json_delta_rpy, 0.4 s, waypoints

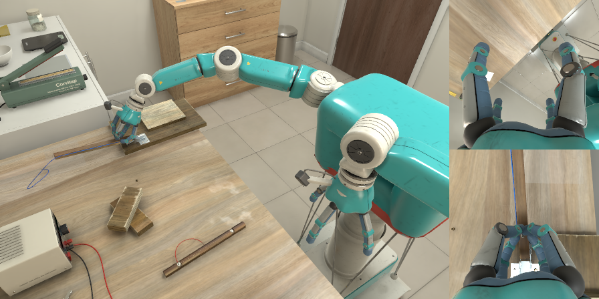R 690 -591 65, 62 1 -78, -54 -72 -44, 9, tips 0 -6 120, 3 0 119, 0 17 122, -19 0 122. L 419 148 255, 0 1 -100, 0 -100 -1, 126, tips 0 73 123, 73 0 123, 0 -73 123, -73 0 123. Camera 805 364 797, -37 -64 -67, -86 51 -1

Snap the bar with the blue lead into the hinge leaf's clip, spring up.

{"right": {"position": {"x": 4.7, "y": -3.5, "z": -3.5}, "rotation": {"roll": -0.1, "pitch": 5.5, "yaw": -4.6}, "grip": 0.00, "thumb": {"thumb_x": 0.0, "thumb_y": 20.7, "thumb_z": -16.6}, "index": {"index_x": -28.3, "index_y": 0.0, "index_z": -27.3}, "middle": {"middle_x": -5.0, "middle_y": -33.0, "middle_z": -25.0}, "ring": {"ring_x": 38.0, "ring_y": -4.0, "ring_z": -31.0}}, "left": {"position": {"x": 0.1, "y": 0.3, "z": -0.1}}}
